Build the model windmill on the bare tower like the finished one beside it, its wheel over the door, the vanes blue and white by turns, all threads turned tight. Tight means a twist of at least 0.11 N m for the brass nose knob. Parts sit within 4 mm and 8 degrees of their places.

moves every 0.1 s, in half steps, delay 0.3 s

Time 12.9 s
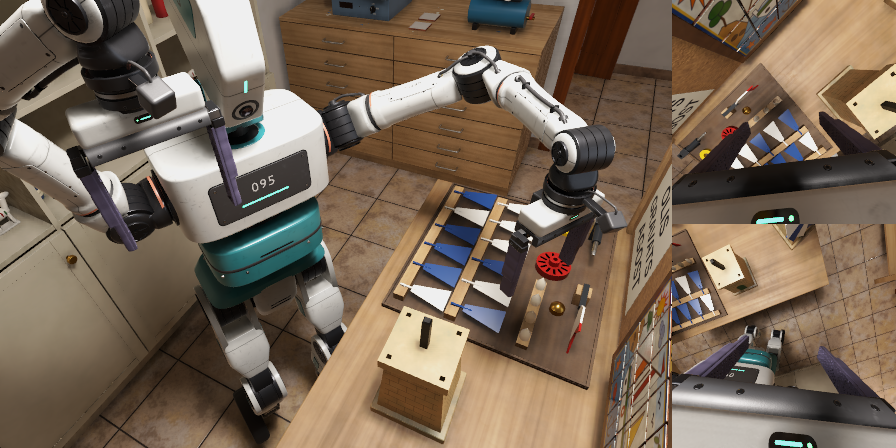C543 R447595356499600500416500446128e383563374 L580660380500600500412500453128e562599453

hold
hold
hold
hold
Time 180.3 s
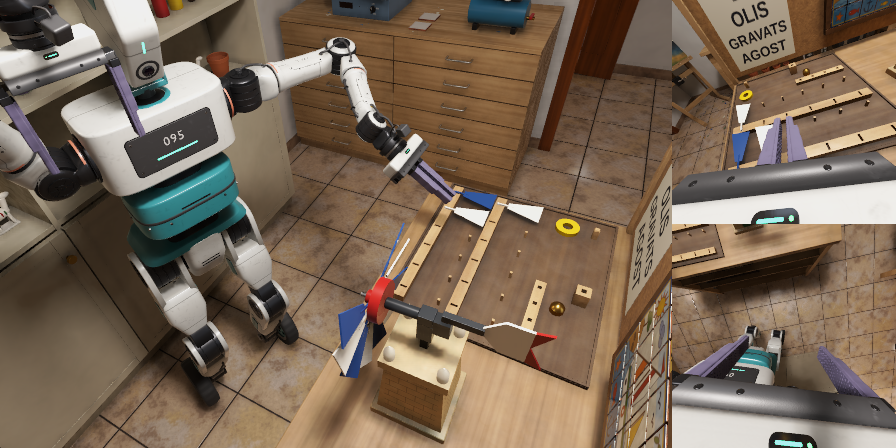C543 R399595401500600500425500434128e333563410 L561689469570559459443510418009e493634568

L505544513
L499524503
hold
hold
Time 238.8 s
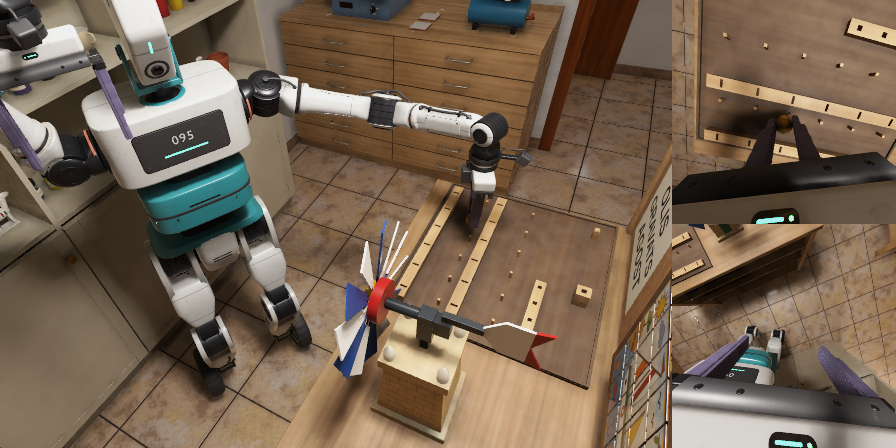C543 R391595405500600500414500449128e330563422 L572703463500600500486500401030e521650513

B493500500
hold
hold
hold
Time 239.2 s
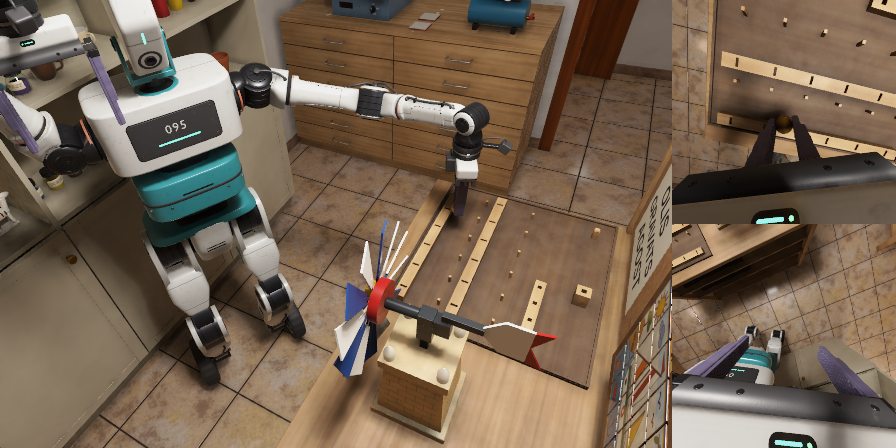C543 R385594415500600500414500449128e323563434 L566703473500600500486500401030e514650525

hold
hold
hold
L489494483496500493500
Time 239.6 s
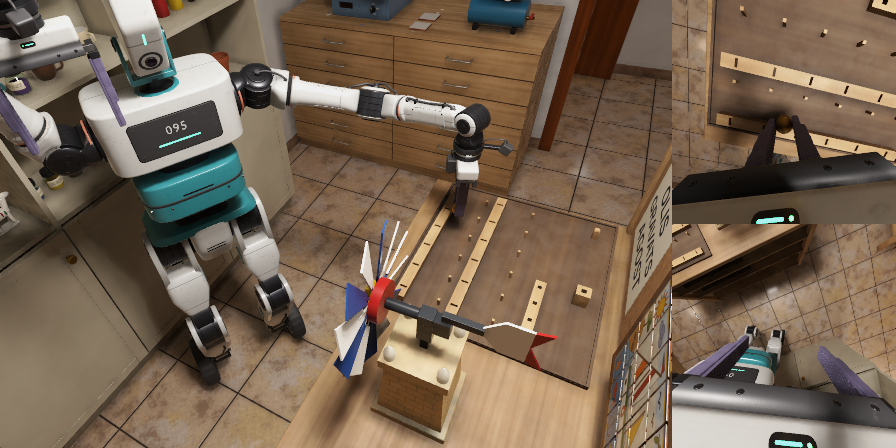C543 R386595414500600500414500449128e323563434 L567703473500600500486500401030e514650525

L476486463491498487500
L459478442487496480500
L447472426482496473500
L439468416479498468500
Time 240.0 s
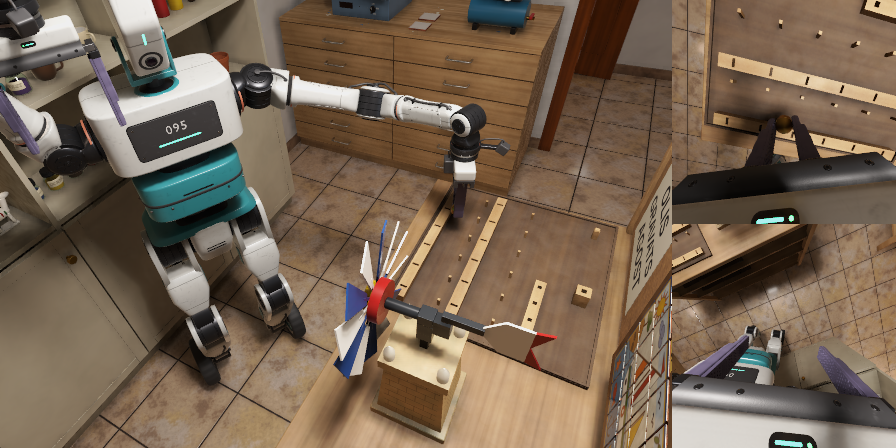C543 R386595414500600500414500449128e323563434 L565702470504600498486499401030e514650526

L434462410477498467500
L430460407477496467500
L430460410477496467500
L430456412477496467500
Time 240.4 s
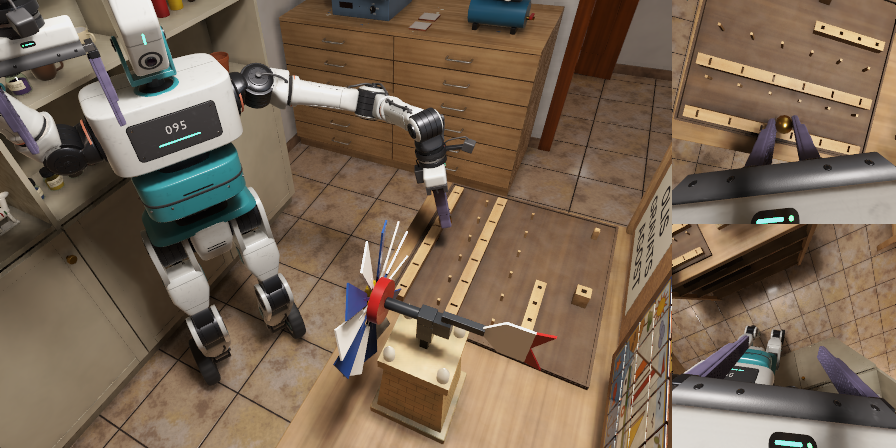C543 R386595414500600500414500449128e323563434 L553696453526595485487488402030e513653532

L430454412478496466500e492520439
L430454415477496464500e487518426
L428454416477496464500
L428454416478496466500
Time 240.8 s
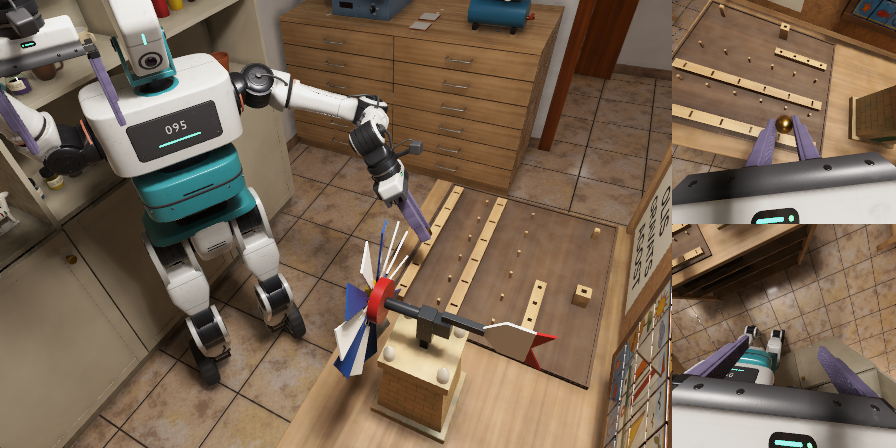C543 R386595414500600500414500449128e323563434 L538686434550581470485474405030e512658525

L428452416477496464500
L428452416476496465500
L427452418477498464500e453502407
L427450418477498464500e449490409
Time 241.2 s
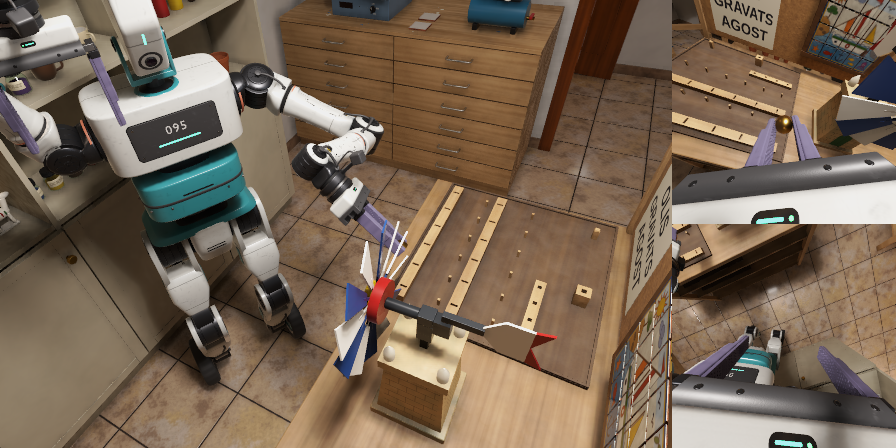C543 R386595414500600500414500449128e323563434 L521676415571559460480463409030e507663506

L428448416477496464500
L430448415477496464500
L437450415478498466500
L461458419481500472500e443478441
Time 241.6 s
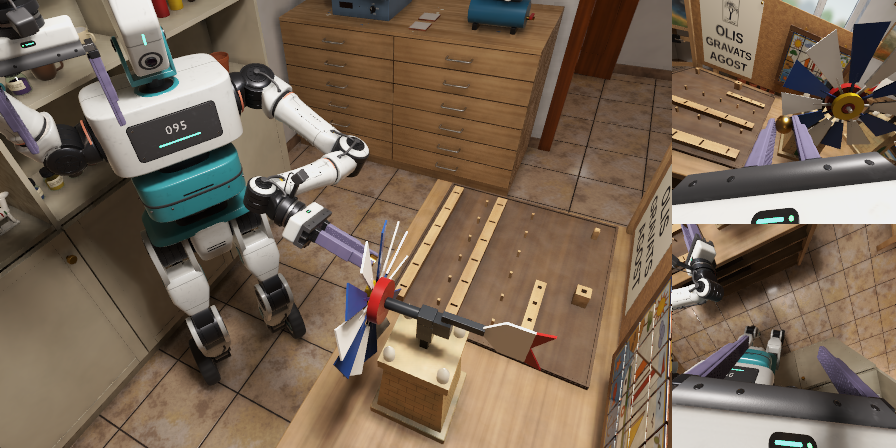C543 R386595414500600500414500449128e323563434 L505665396584530455471454416030e497664485

L488468428486500478500
L515482450491500487500
L529494469
L526500485
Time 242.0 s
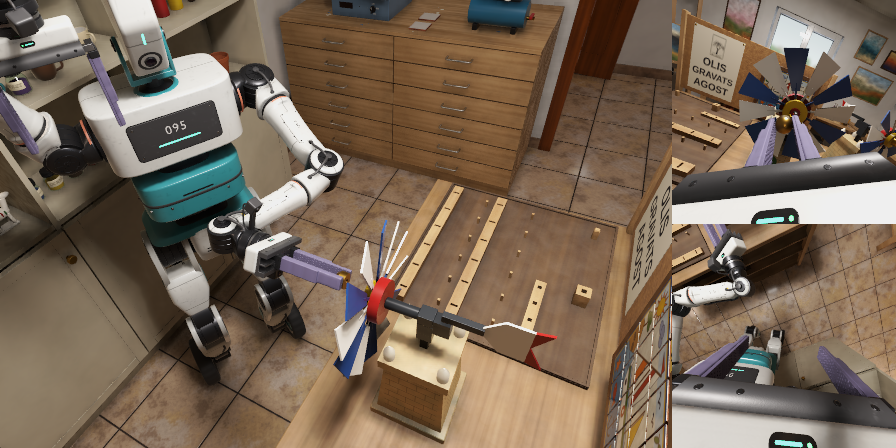C543 R386595414500600500414500449128e323563434 L493655378589502455462450422030e481660468

hold
hold
hold
hold
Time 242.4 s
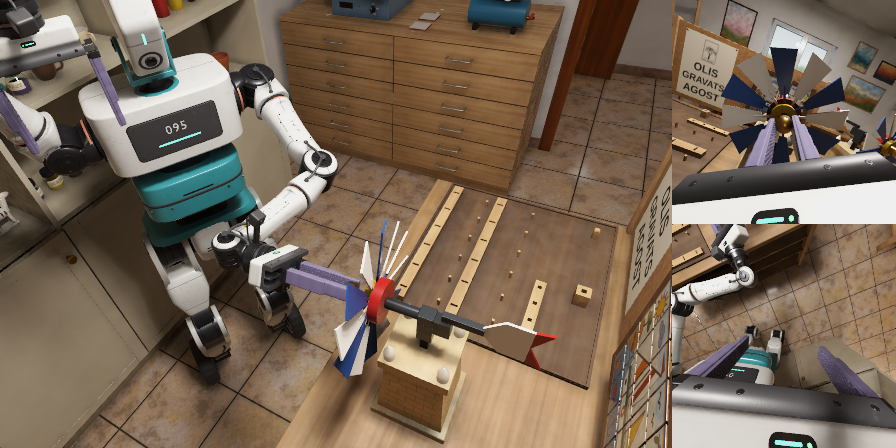C543 R386595414500600500414500449128e323563434 L497654372589497455460449424030e478659465

hold
hold
L502500499
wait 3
L502498499499500498500
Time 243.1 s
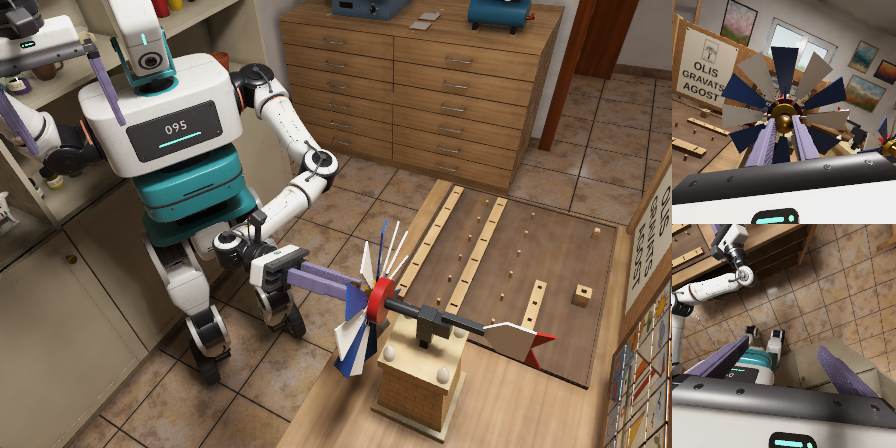C543 R386595414500600500414500449128e323563434 L498654372589497455460449424030e478659465

L505496497500498496500
L507496496
L508498494
L511500495
L509500495
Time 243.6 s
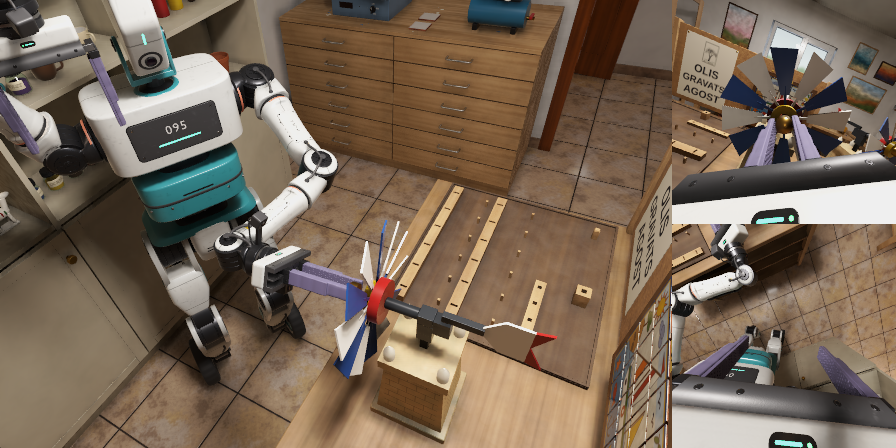C543 R386595414500600500414500449128e323563434 L499654371590496456460450423030e478659465

L507498496
hold
L502500499
hold
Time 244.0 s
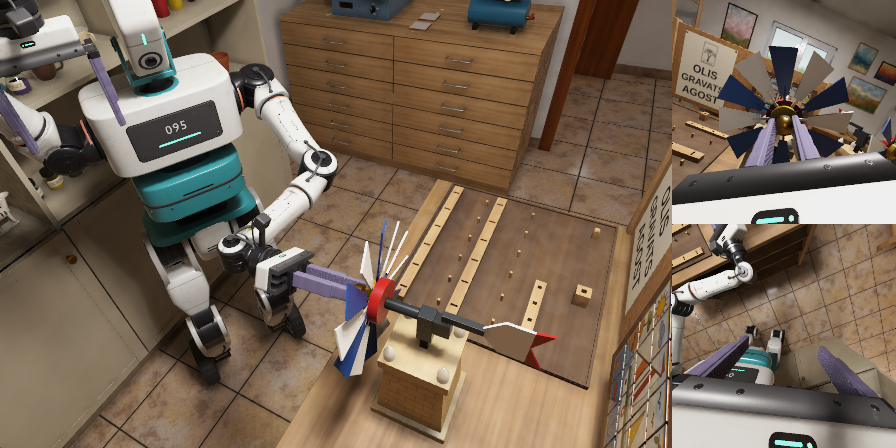C543 R386595414500600500414500449128e323563434 L500653370590496456460450423030e478658465

hold
L500500500525500487500
L500500500553498473500
L500500500578496463500e508468494
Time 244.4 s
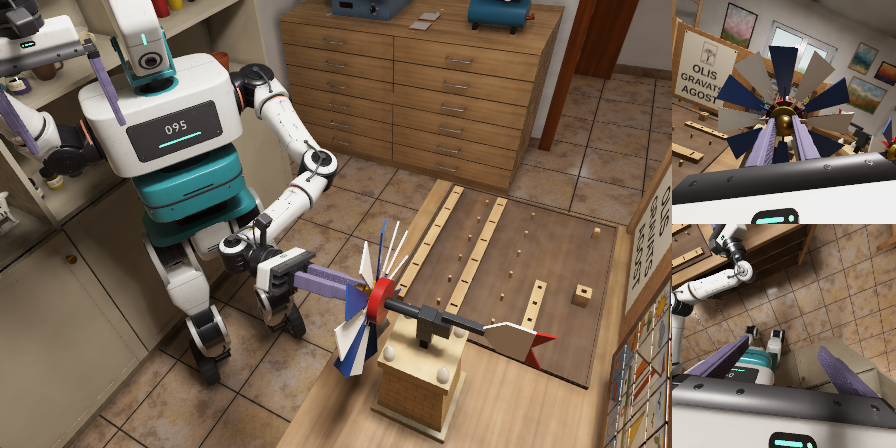C543 R386595414500600500414500449128e323563434 L501653370590496456460450423030e478658465

L500500500592494456500
L500500500599494452500e508456494
L500500500599494452500
L500500500599494452500
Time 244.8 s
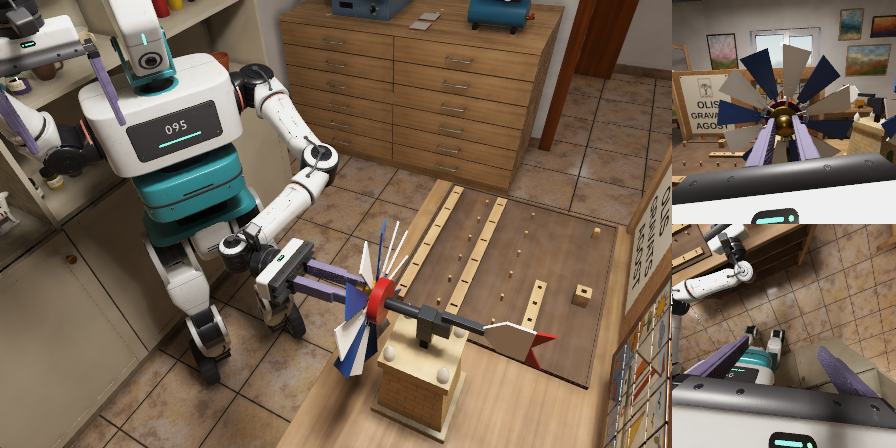C543 R386595414500600500414500449128e323563434 L501653370589496455455499411030e479654464

L500500500601494451500e498458492
L500500500601496451500
L500500500599496452500
L500500500599494452500
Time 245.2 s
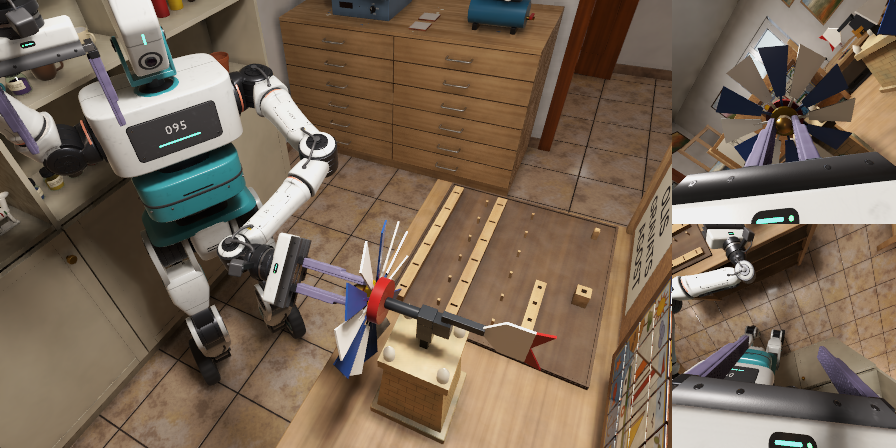C543 R386595414500600500414500449128e323563434 L501653370590495456473574438030e480646462

L500500500601494451500e490454489
L500498500601496451500
L500498500599496452500
L500498500599494452500
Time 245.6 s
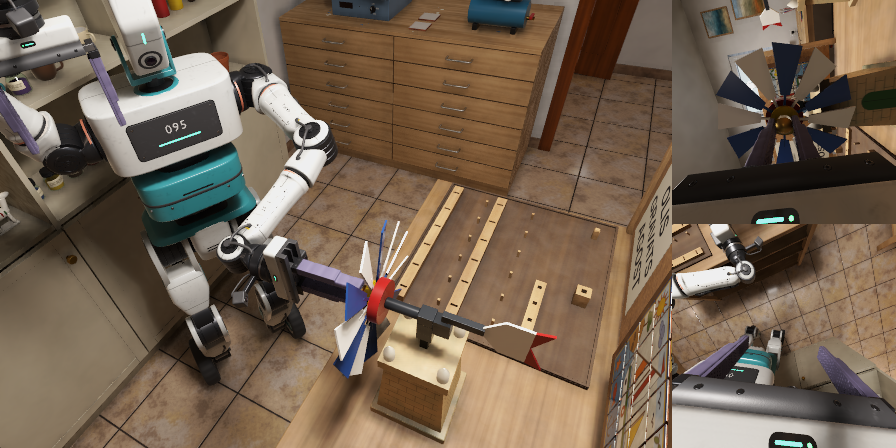C543 R386595414500600500414500449128e323563434 L501654370590496456509599509030e479637461

L500500500601494451500
L498500501601496451500e478458493
L499498503601496451500
L499498503601494451500
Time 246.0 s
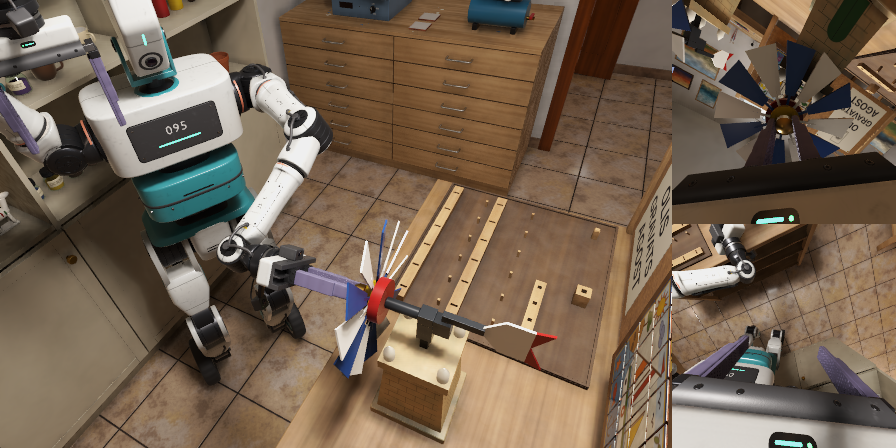C543 R386595414500600500414500449128e323563434 L501653370590496456539555574030e476628459

L499498503598494450500e481482494
L501498502598494450500e487490496
L501498502600494449500e495498498
L501498502600494449500e496502497
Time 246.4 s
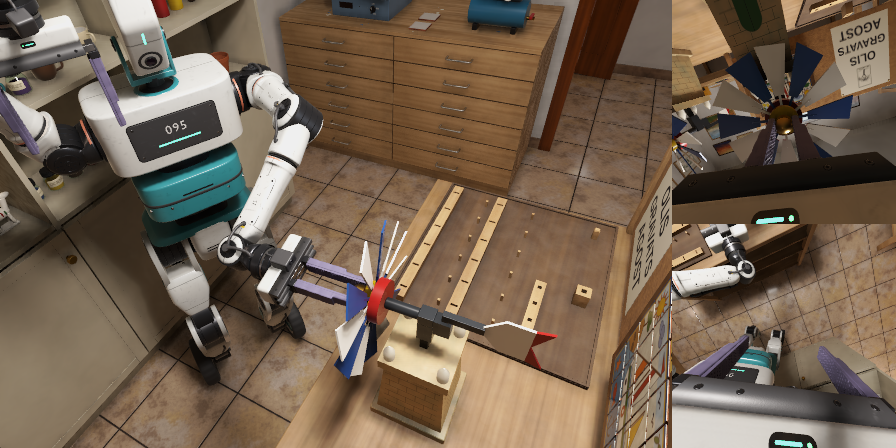C543 R386595414500600500414500449128e323563434 L501654369589496455543473586030e472620458

L501498502599494447500e496504497
L500498500599494447500e491500496
L500498500595494449500
L500498500581496456500
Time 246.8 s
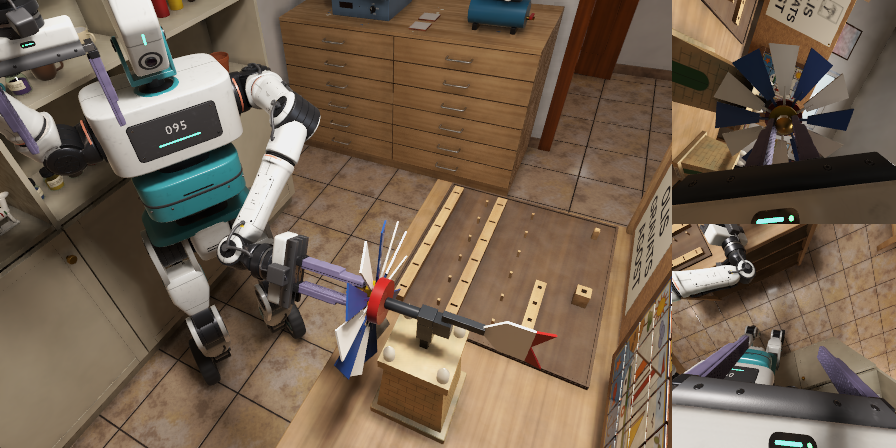C543 R386595414500600500414500449128e323563434 L501654370589497455516410539030e471618458

L500500500564496467500
L499500498536498482500
hold
L500500500502500499500
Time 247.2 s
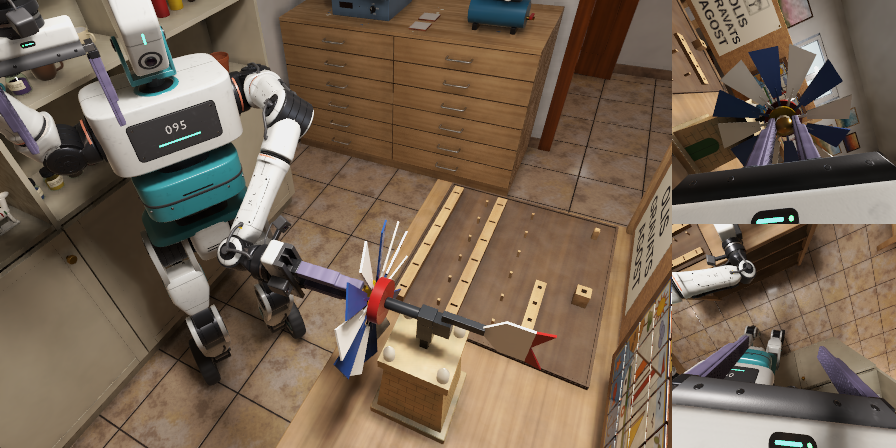C543 R386595414500600500414500449128e323563434 L501653370590495456482405474030e468616457

hold
hold
L500500500500500500511
hold
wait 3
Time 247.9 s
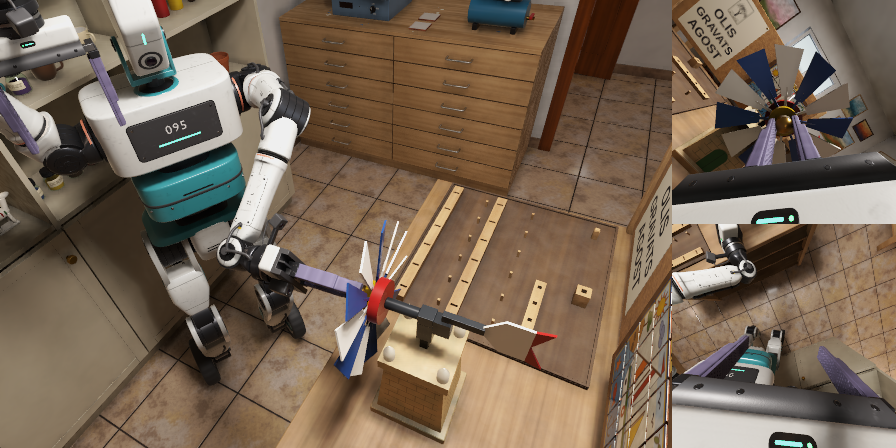C543 R386595414500600500414500449128e323563434 L501653370590495456478409464030e466615457

hold
L500502500496500502500
L498502501475502513500
L500500500450504525500
L500498500427504537500
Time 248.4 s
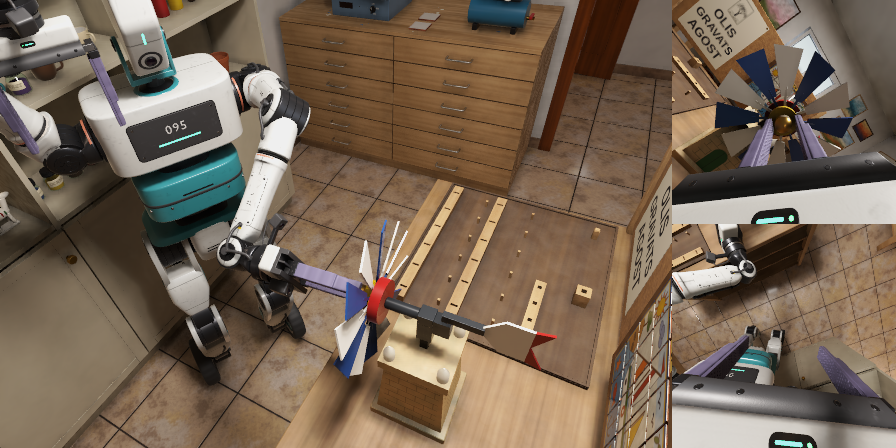C543 R386595414500600500414500449128e323563434 L501653370590495456478409464041e466615457

L500500500410504544500
L500500500405504546500
L500500500403506547500
L500500500403504547500
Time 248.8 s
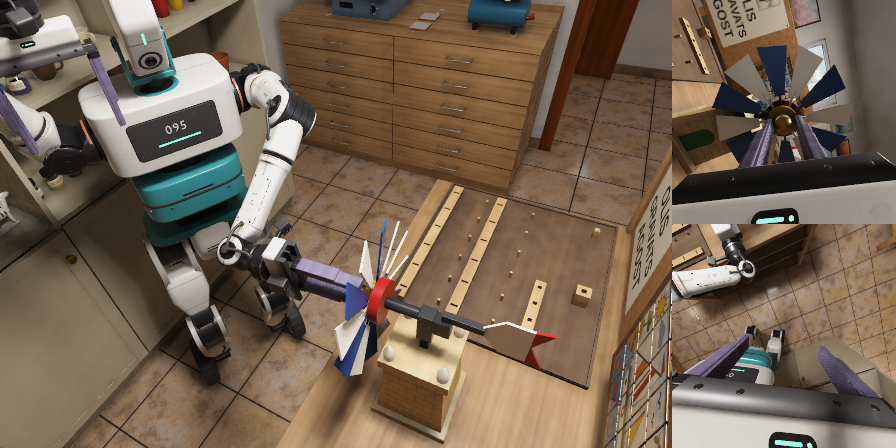C543 R386595414500600500414500449128e323563434 L501653370589496456495400499041e469617457

L500500500403504547500e515532503
L500500500402504545500
L500500500402506545500
L500500500403506547500
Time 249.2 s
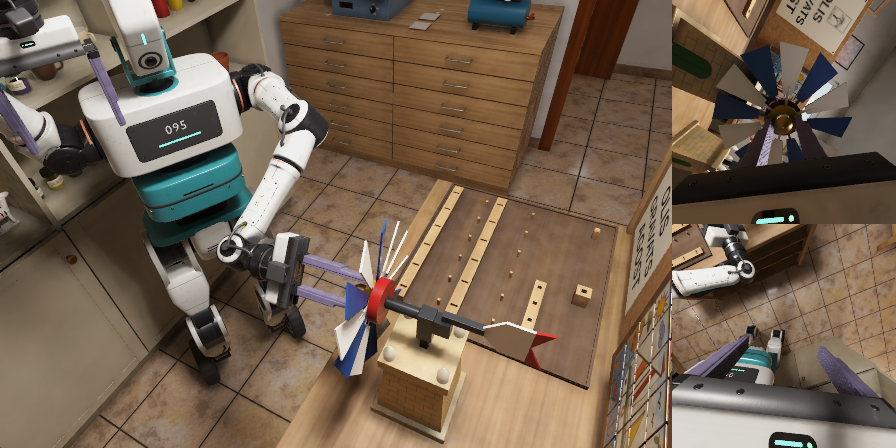C543 R386595414500600500414500449128e323563434 L501653370590496456529430565041e475625459

L500500500405504546500e511532508
L500500500405504546500
L499500498403504547500
L500500500403504547500
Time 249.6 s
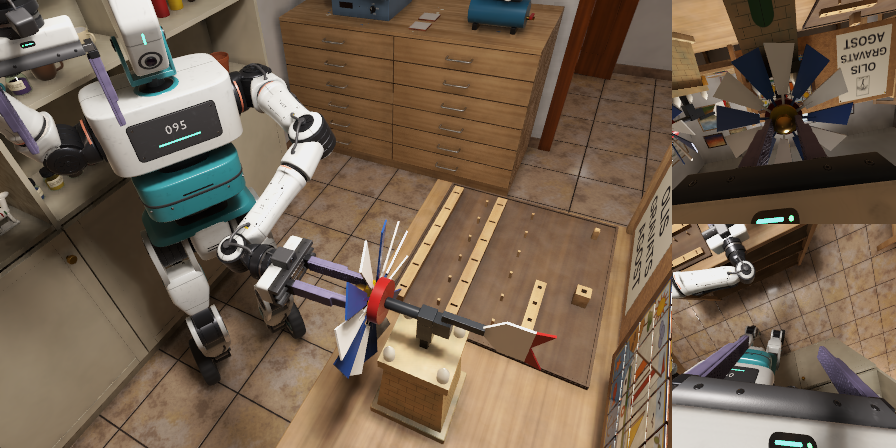C543 R386595414500600500414500449128e323563434 L501653370589496455545506589041e478633460

L500500500403504547500
L500500500403506547500e504534507
L500500500402506545500
L500500500403504547500
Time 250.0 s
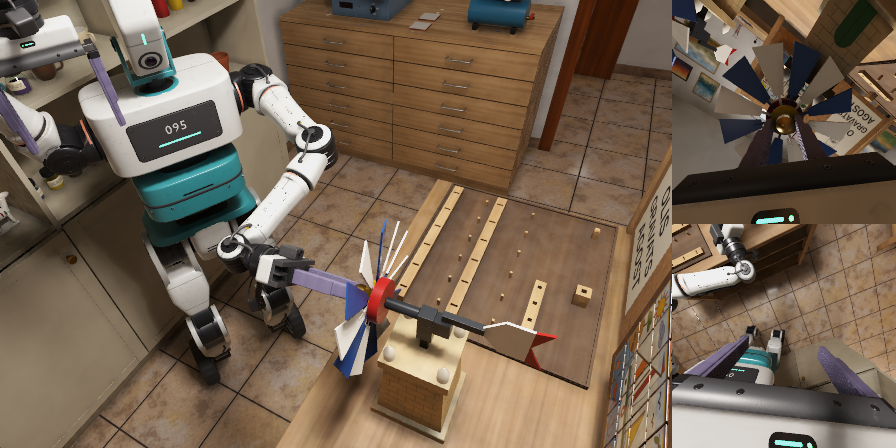C543 R386595414500600500414500449128e323563434 L501653370590496456531577556041e480641462

L500502500403504547500
L497500499403504547500e492536506
L497500499403506547500
L500500500403506547500
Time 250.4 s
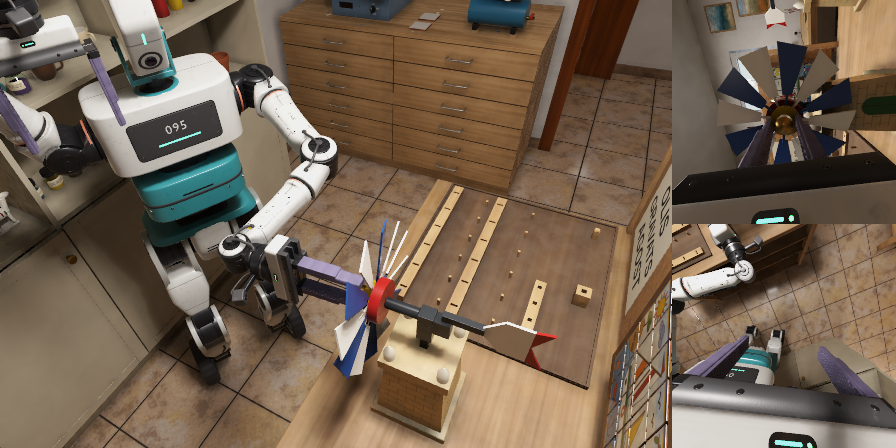C543 R386595414500600500414500449128e323563434 L501653370590496456497599485041e480650463

L500500500403504547500e488534506
L500500500403504547500
L500500500406504545500e487528505
L500500500421504538500
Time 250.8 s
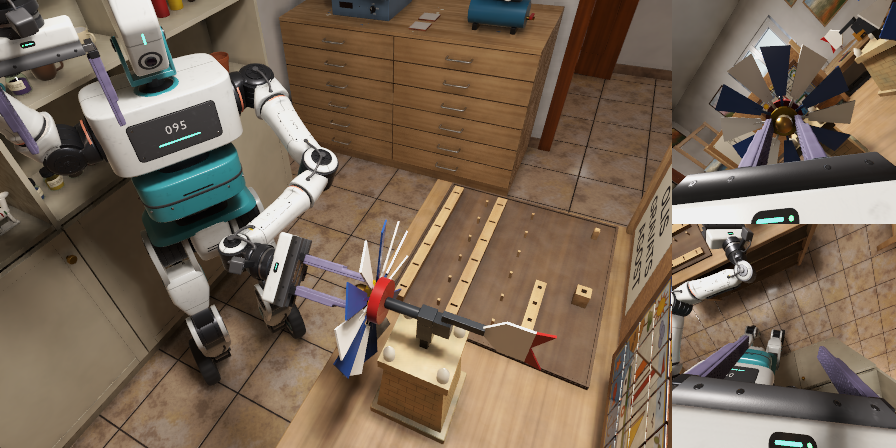C543 R386595414500600500414500449128e323563434 L501653370589496455465555424041e478658465

L500500500438504529500
L498500501465502515500
hold
L500500500
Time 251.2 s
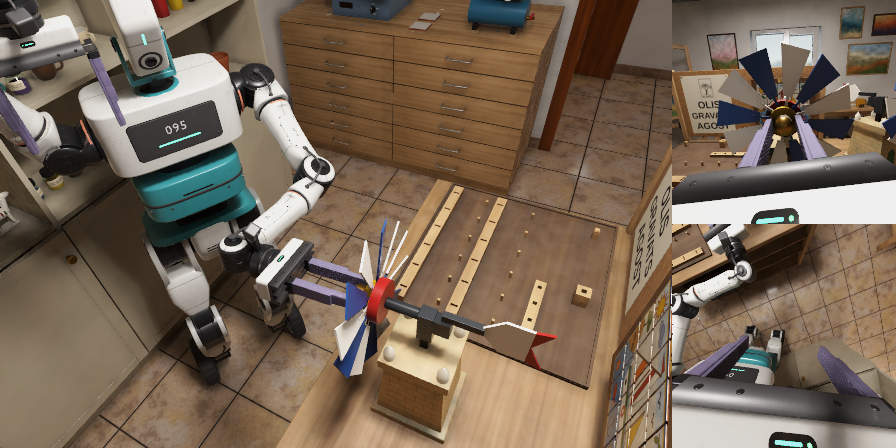C543 R386595414500600500414500449128e323563434 L501653370590496456456482412041e475664466

L502502499500500500500
hold
L500500500
L500500500500500500484
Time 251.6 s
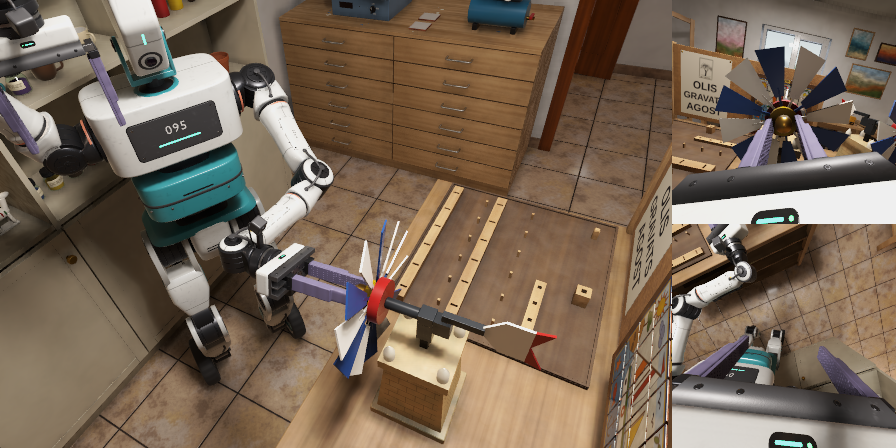C543 R386595414500600500414500449128e323563434 L501653370590495456457466417041e474666466

hold
hold
hold
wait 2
L500500500505500497500
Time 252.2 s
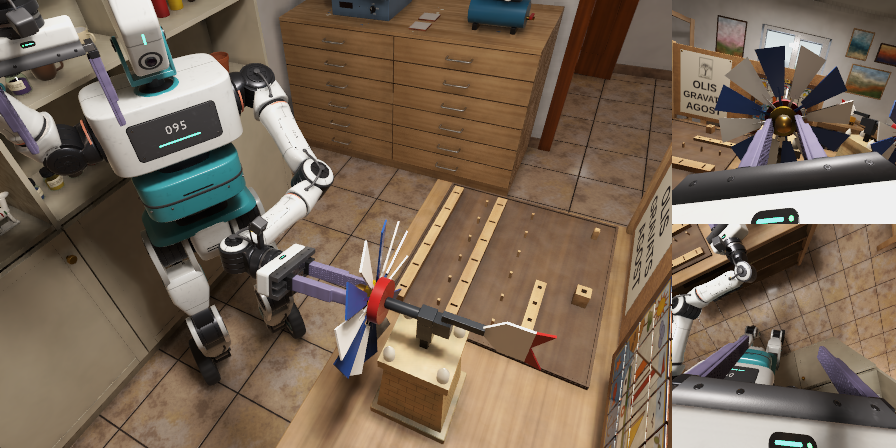C543 R386595414500600500414500449128e323563434 L501653370590495456457465417035e474666466

L500500500525498487493
L500500500549498477504
L500500500572496465500e515472495
L500500500588494457500
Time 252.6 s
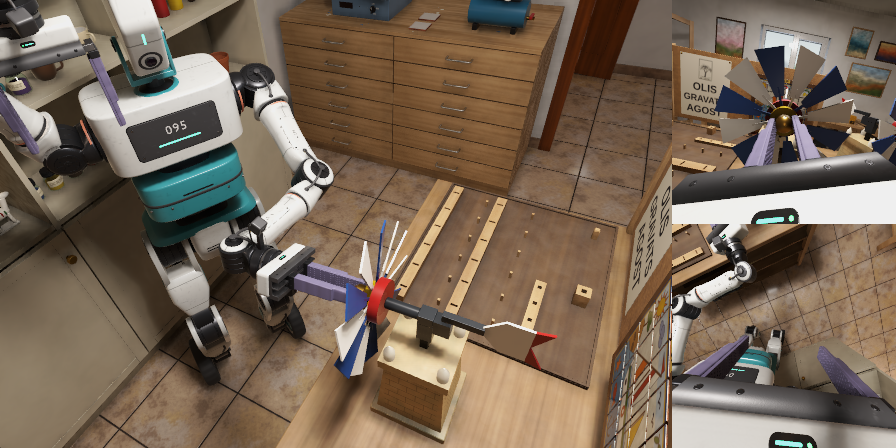C543 R386595414500600500414500449128e323563434 L501653370589495456456470415030e474666466

L500500500594494455500
L501500502595494454500e512464492
L501500502594494452500
L500498500594494452500
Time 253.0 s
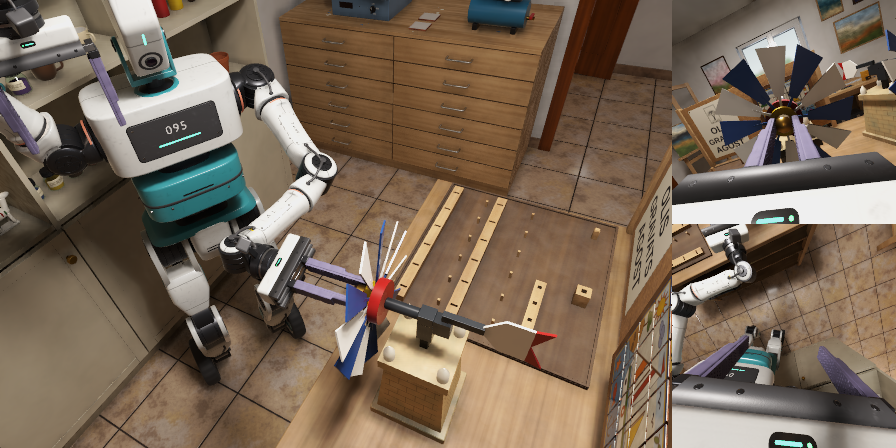C543 R386595414500600500414500449128e323563434 L501653369589496455459533415030e477661465

L500498500594494452500e504460491
L500498500594494452500
L500500500596494451500
L500500500596496451500
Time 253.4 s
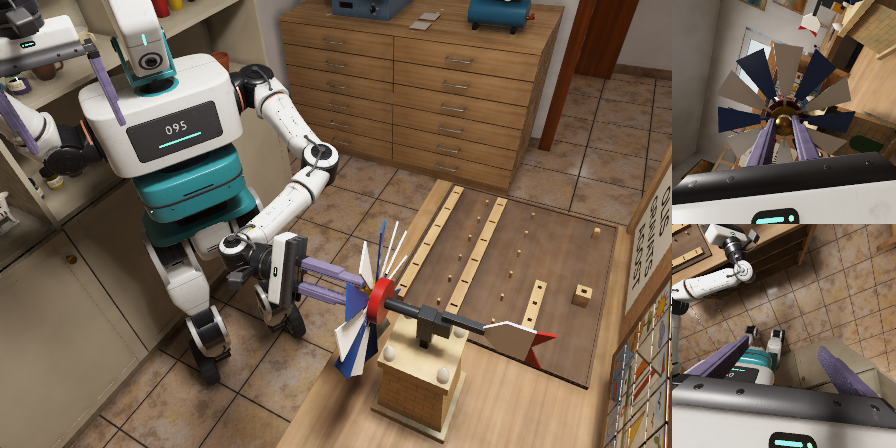C543 R386595414500600500414500449128e323563434 L501653370589496455485591462030e480653464

L500500500594496452500e502458495
L500500500594494452500
L500500500595494454500
L500500500595494454500
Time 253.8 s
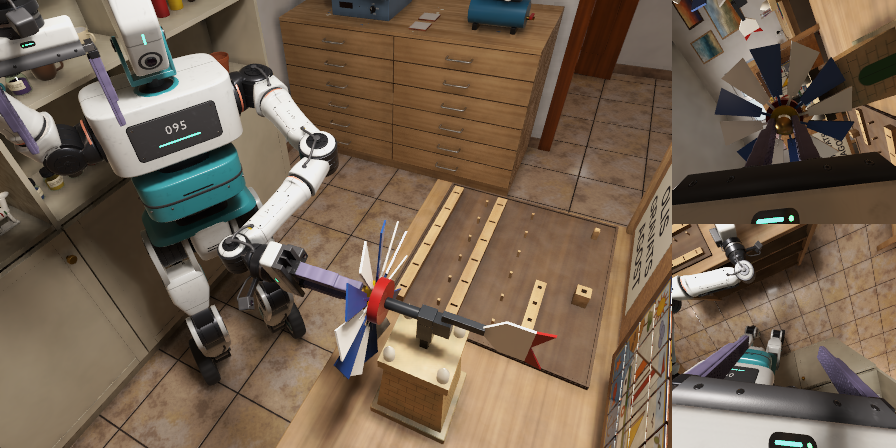C543 R386595414500600500414500449128e323563434 L501653370589496455521592534030e480645463

L501500502595494454500
L501500502595494454500
L501500502595494454500e485456492
L500500500595494454500
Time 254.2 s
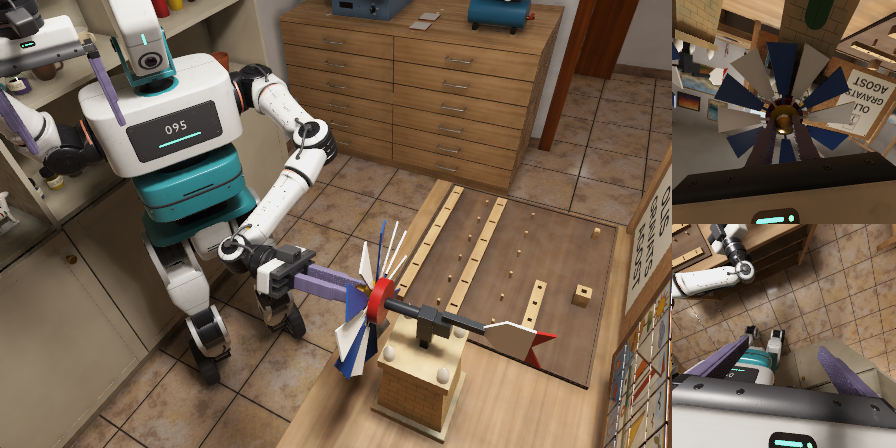C543 R386595414500600500414500449128e323563434 L501653369589495455544534583030e479637461

L500500500595494454500
L501500502594494452500
L501500502594494452500
L500498500594494452500
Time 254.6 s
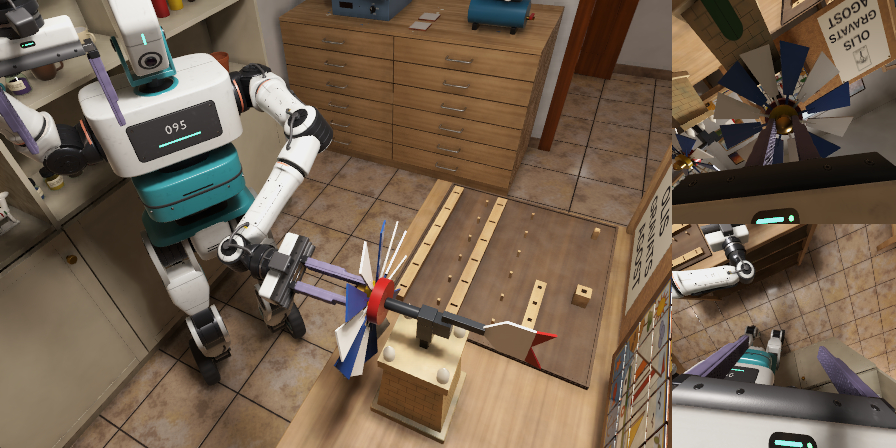C543 R386595414500600500414500449128e323563434 L501653369589496455539454580030e477628459

L500498500594494452500
L500500500593494453500
L500500500578496460500
L500500500561496469500
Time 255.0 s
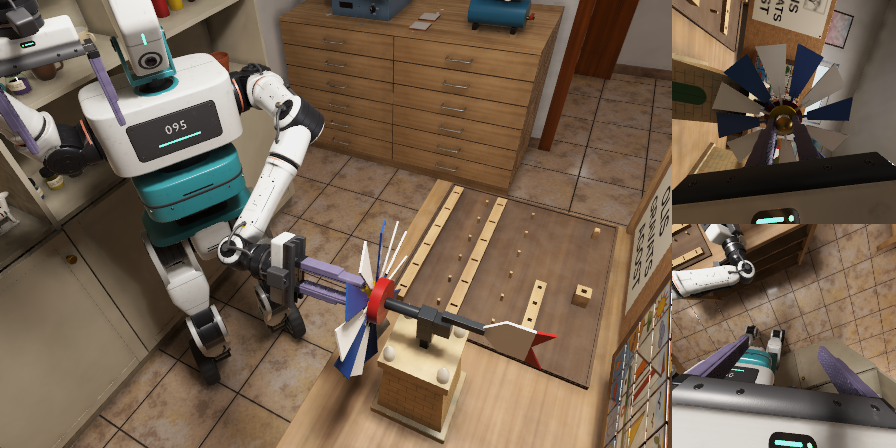C543 R386595414500600500414500449128e323563434 L501653370589496455509404526030e472621458

L500500500534498483500
hold
hold
L500500500500500500511
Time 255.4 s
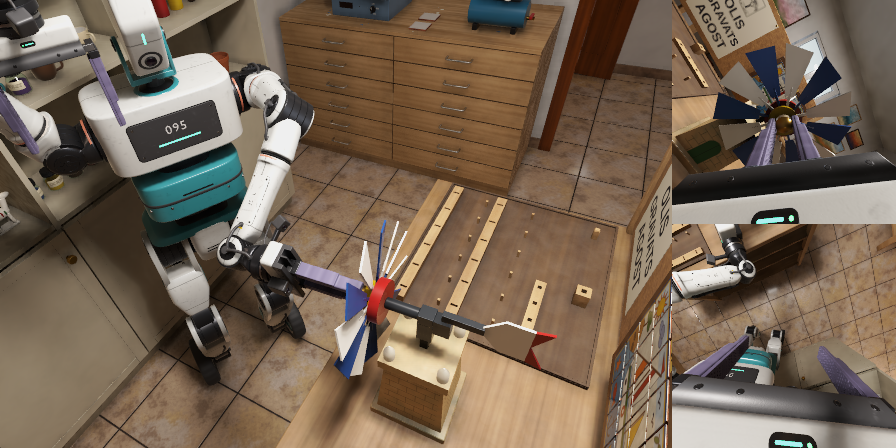C543 R386595414500600500414500449128e323563434 L501653370589495456482405473030e468616457

hold
hold
hold
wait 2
L500500500495500503500
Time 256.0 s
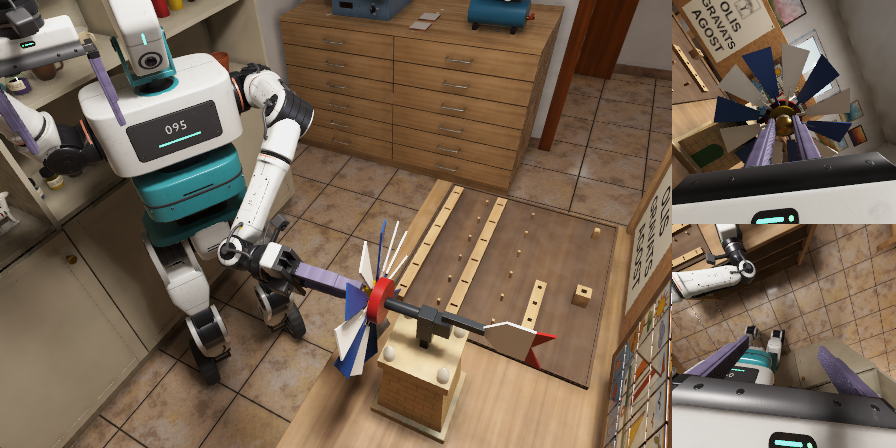C543 R386595414500600500414500449128e323563434 L501653370589495455481406471040e468616457

L500500500475500513500e500502500
L500500500452502524500
L497500499426504535500
L500500500410504544500
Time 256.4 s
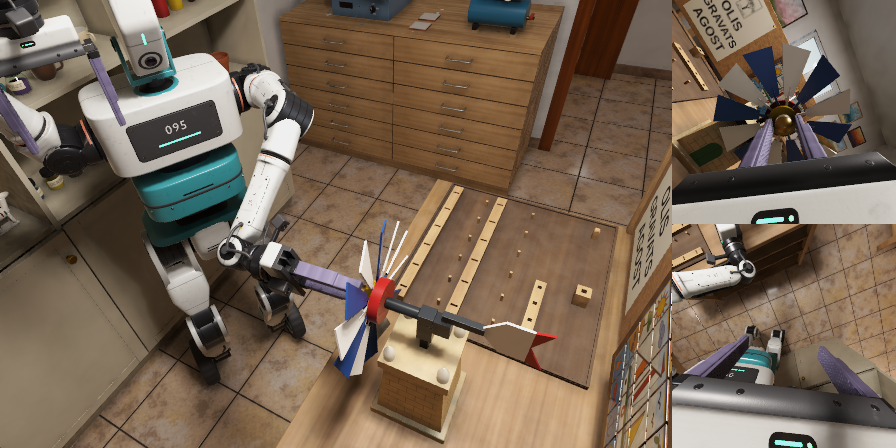C543 R386595414500600500414500449128e323563434 L501653370590495456483405476041e468616457

L503500501405504546500
L500500500403506547500
L500500500403506547500
L500500500403504547500
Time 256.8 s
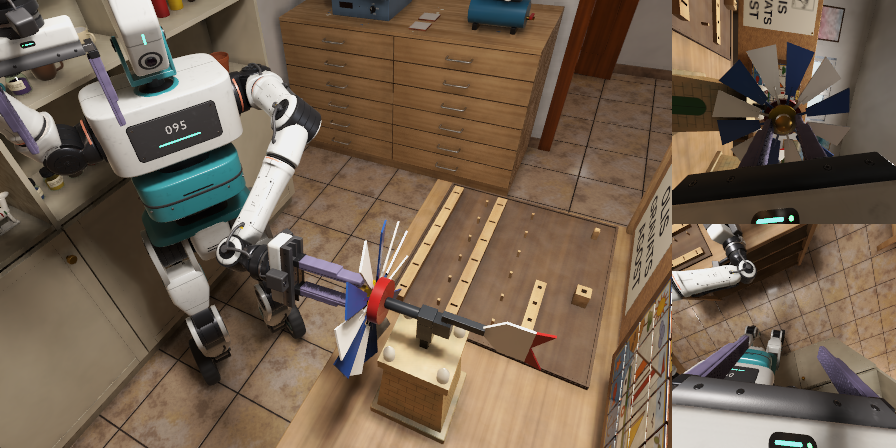C543 R386595414500600500414500449128e323563434 L501653370590496456512406533041e471620458

L500500500403504547500e513532504
L500500500402504545500
L499500498402506545500
L502500499403506547500
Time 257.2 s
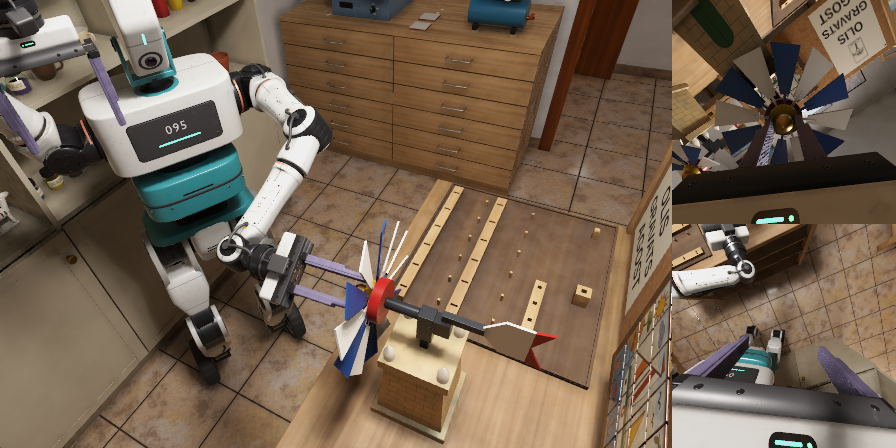C543 R386595414500600500414500449128e323563434 L501653370590496456540463584041e476627459

L501500502403504547500
L498500501403504547500e505534506
L500500500405504546500
L500500500405504546500
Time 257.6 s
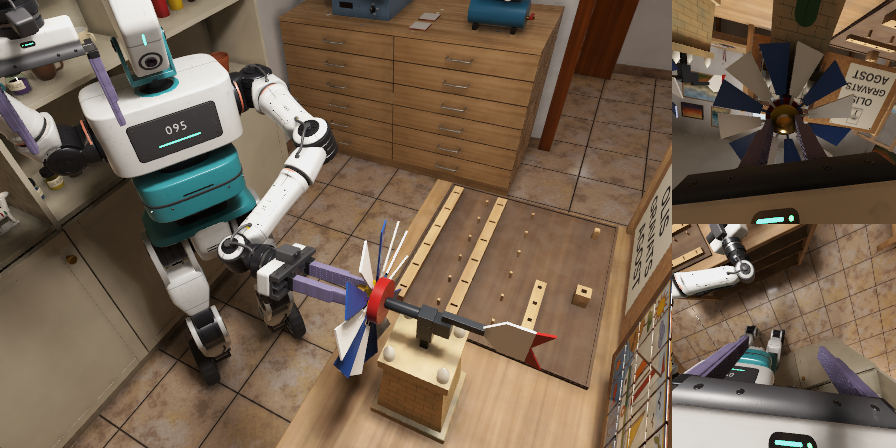C543 R386595414500600500414500449128e323563434 L501653369589496455542544580041e479636461

L500500500403504547500
L500500500403506547500
L500500500403506547500e499532507
L500500500403504547500
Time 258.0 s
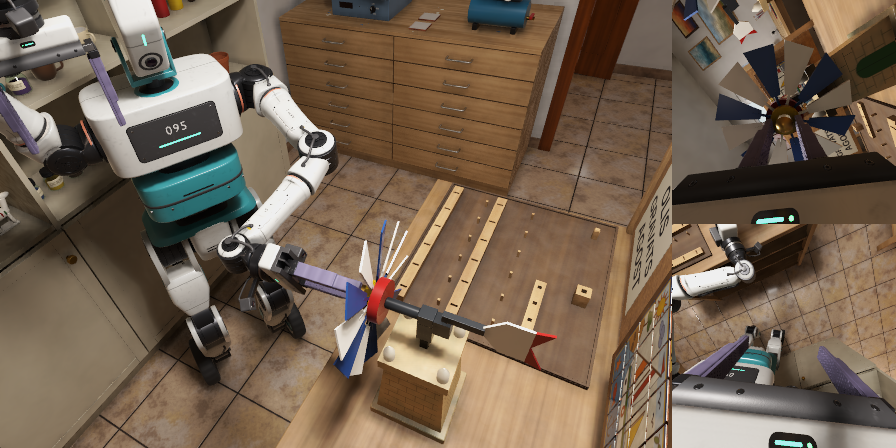C543 R386595414500600500414500449128e323563434 L501653370590496456516596524041e480644462

L499500498403504547500
L499502498403504547500
L500500500403504547500e490534507
L500500500402506545500
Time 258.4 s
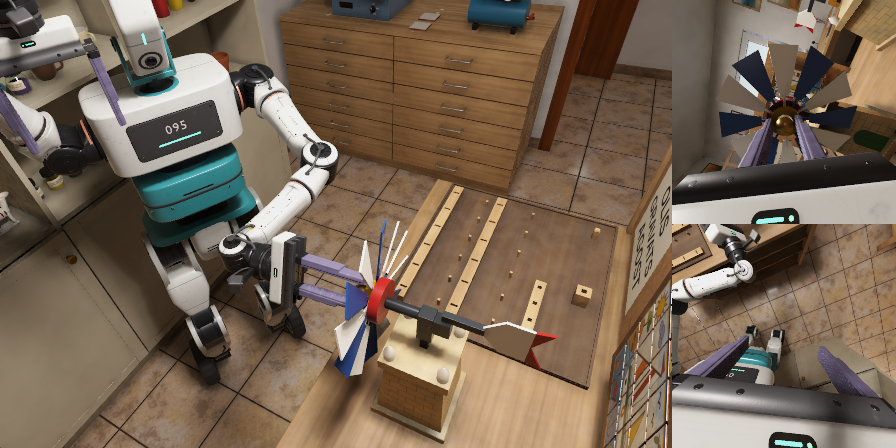C543 R386595414500600500414500449128e323563434 L501653370590496456480585452041e480652464

L498500501402506545500
L498500501406504545500e485528505
L500500500422504540500
L500500500438504529500
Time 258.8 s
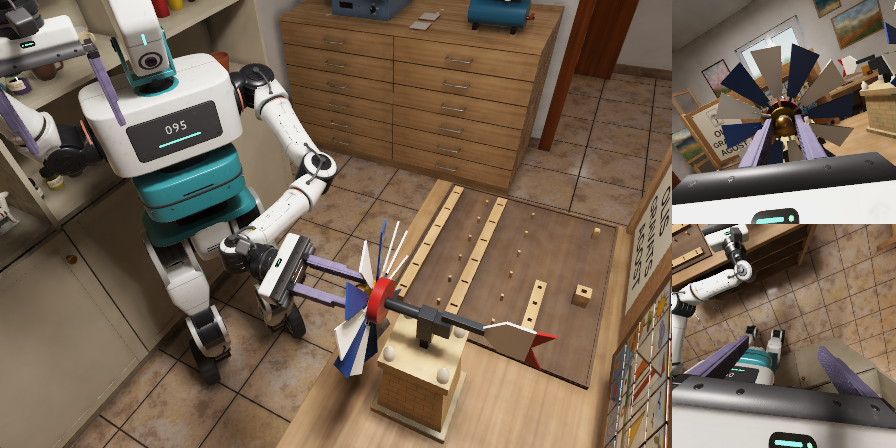C543 R386595414500600500414500449128e323563434 L501653370590495456457519412041e477661465

L500500500465502515500
L500500500489500505500
hold
hold
